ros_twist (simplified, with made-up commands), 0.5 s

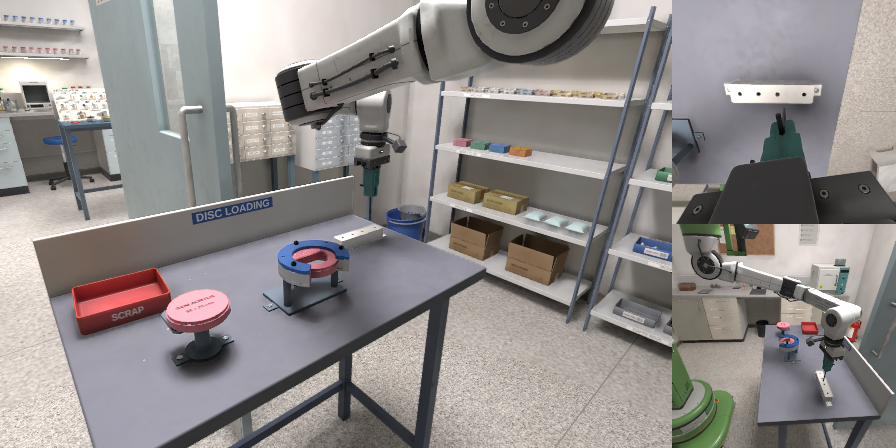R 821 -277 149, 0 1 -100, 20 -98 -1, 4. Base. Camera 123 438 441, 71 -61 -36, -64 -76 2

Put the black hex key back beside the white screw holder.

twist: {linear: {x: 0.019, y: -0.044, z: -0.013}, angular: {x: -0.01, y: 0.00, z: -0.11}}
gripper: {position: 0.000}
cmd_vel: {linear: {x: 0.000, y: 0.000}, angular: {z: 0.000}}
